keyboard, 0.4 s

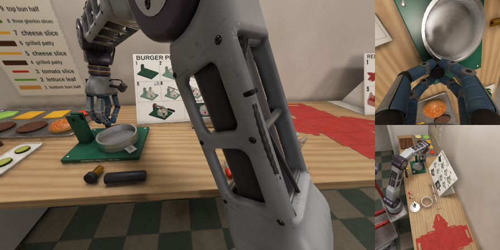R -293 224 411, -11 98 -16, -20 -18 -96, 3, tips 19 -10 147, 18 10 147, -18 10 147, -18 -10 147. Base. Head -21 31. Camera 291, 0 51 86, 100 0 0

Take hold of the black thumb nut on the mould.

> f2 k2 e13 l2 x3 thumb 0 17 -9 index 0 -24 -15 middle 0 -23 -14 ring 0 23 -14
